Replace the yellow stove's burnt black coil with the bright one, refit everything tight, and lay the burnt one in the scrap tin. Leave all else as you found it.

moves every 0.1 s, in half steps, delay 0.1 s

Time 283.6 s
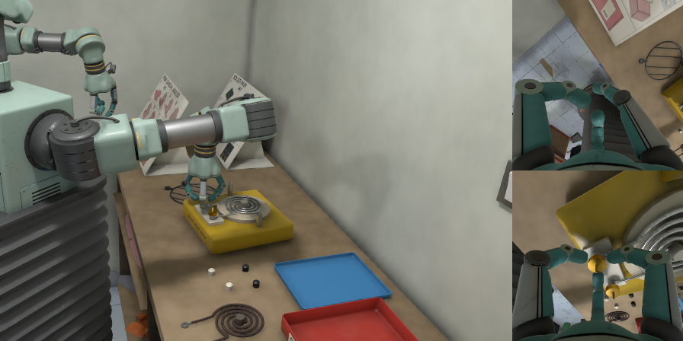C524 R475668573500600500597500475031t500476632i520512633m480513632e505583515 L391629639513597522595482523010t500499647i516491608m483491608e313575620

R499498497500362500500
R498496499500362500500
R498498499500362500500
R498498499500360500500
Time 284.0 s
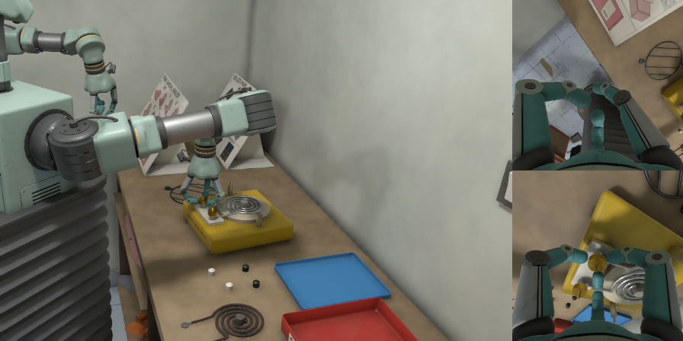C524 R475668573500600500581500559031t500476632i520512633m480513632e504579516 L391629639513597522595482523010t500499647i516491608m483491608e313575620

R499498497500360500500
R499496497500370500500
R499496497500410500500
hold
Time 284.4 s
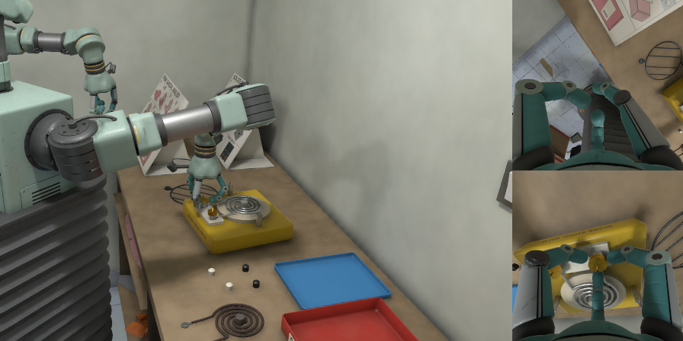C524 R475668574500600500509500600031t500476632i520512633m480513632e503577517 L391629639513597522595482523010t500499647i516491608m483491608e313575620

hold
hold
R498498499500500500500
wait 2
R499498497500504500500t500504500i496498500m503497500
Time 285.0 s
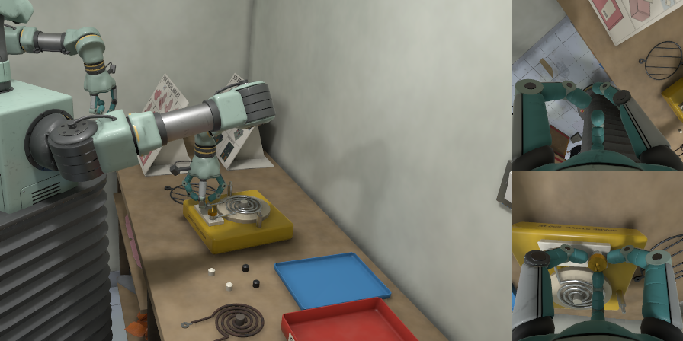C524 R475668574500600500498500600031t500476632i520512633m480513632e503577517 L391629639513597522595482523010t500499647i516491608m483491608e313575620

R499498497500510500500t500505500m504497500
R499498497500522500500t500505500i496497500
R499498497500540500500t500501500i496497500m504498500
R498498499500574500500t500498500i500500499m504498500
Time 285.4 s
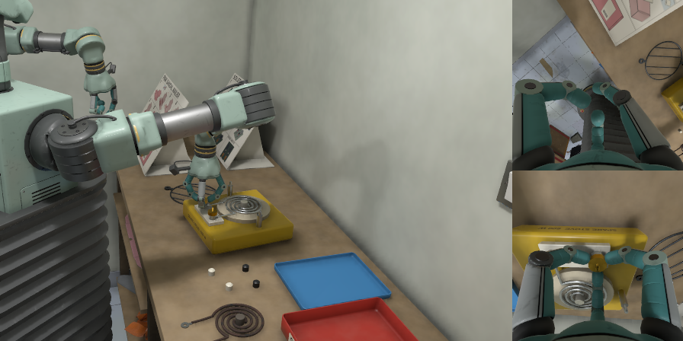C524 R475668573500600500507500600024t500480633i517510633m483510632e503577517 L391629639513597522595482523010t500499647i516491608m483491608e313575620

R498498499500606500500t500499500i499500499m500499500
R501498498500628500500t500503498i494498497m504497497e503510499
R499498497500634500500t500506497i491496495m507495495
R498498496500636500500t500509495i489494493m510493492
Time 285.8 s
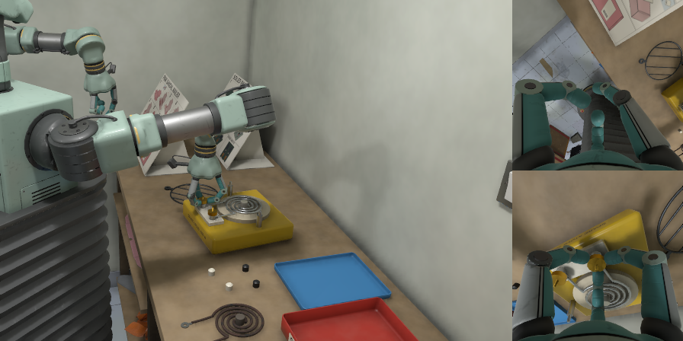C524 R475668574500600500567500574022t500479632i516509632m485510632e504579516 L391629639513597522595482523010t500499647i516491608m483491608e313575620

R498498496500636500500m509493493
R498496496500636500500t500507496
R497496498500636500500
R498496499501636498500
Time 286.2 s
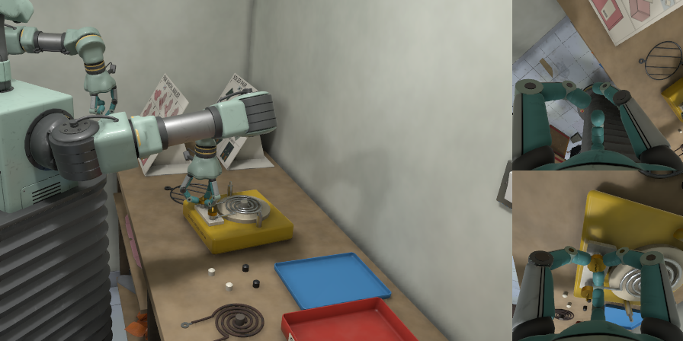C524 R475668573500600500600500508020t500481632i514509631m485510632e505582515 L391629639513597522595482523010t500499647i516491608m483491608e313575620

R498496499501636498500
R498496499501636498500
R498496499500636500500
R497496501500636500500
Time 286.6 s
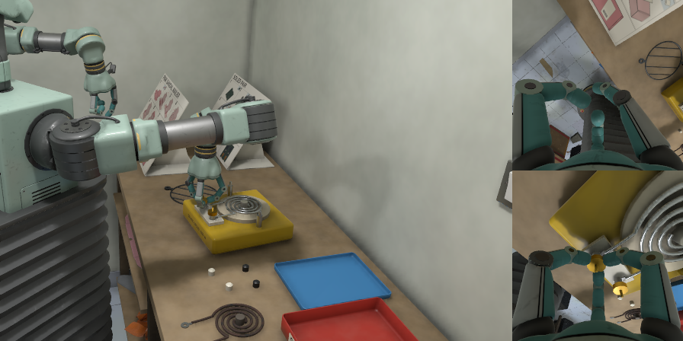C524 R475668573500600500563500422020t500481632i514509631m485510632e506587514 L391628639513597522595482523010t500499647i516491608m483491608e313575620

R497496501500636500500
R499496502501636498500
R499496502501636498500
R499496502500636500500
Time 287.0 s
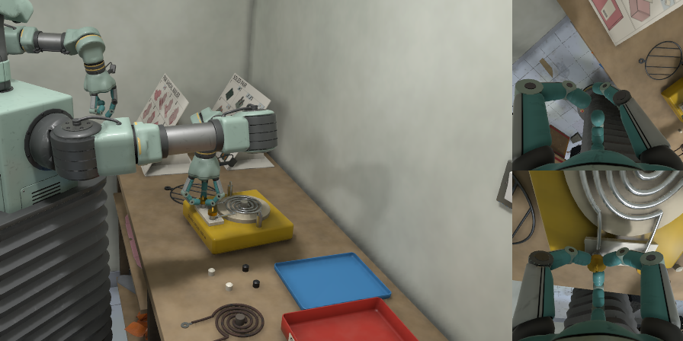C524 R475668573500600500492500400020t500481632i514509631m485510632e506591513 L391628639513597522595482523010t500499647i516491608m483491608e313575620

R500496500500636500500
R502496501500636500500
R502496501501636498500
R502496501501636498500e499520502
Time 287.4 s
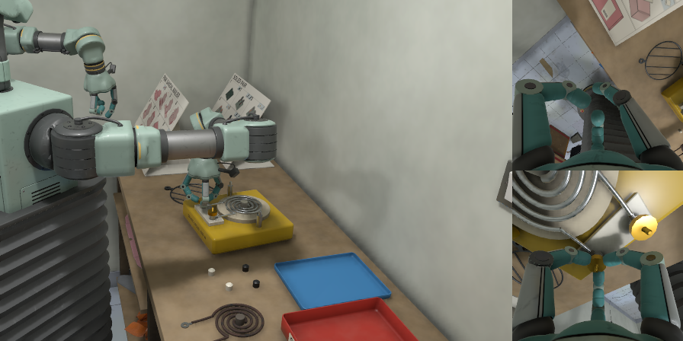C524 R475668573500600500413499450020t500481632i514509631m485510632e507597512 L391629639513597522595482523010t500499647i516491608m483491608e313575620

R502496501501636498500
R502496501500636500500
R503496499500636500500
R503496499500636500500
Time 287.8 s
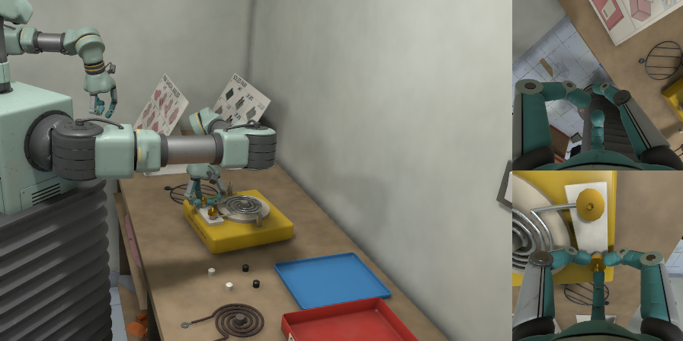C524 R475668573500600500406500533020t500481632i515509631m486510632e507601511 L391629639513597522595482523010t500499647i516491608m483491608e313575620

R503496499500636500500
R501496498500636500500
R502496497501628498500
R502496497501588498500
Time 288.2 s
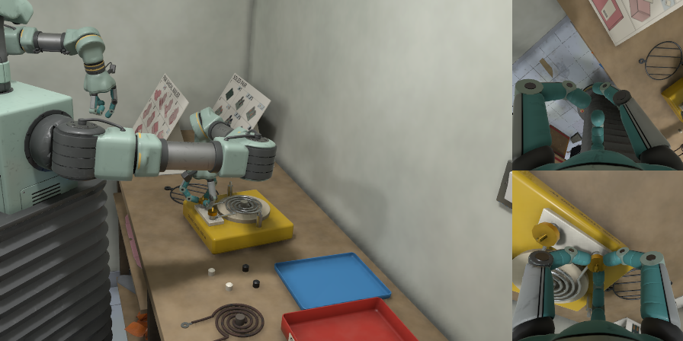C524 R475668574500600499464500593020t500481632i515509632m486510632e506608511 L391629639513597522595482523010t500499647i516491608m483491608e313575620

Ri491493494m507492495
hold
R500496496500502500500
hold
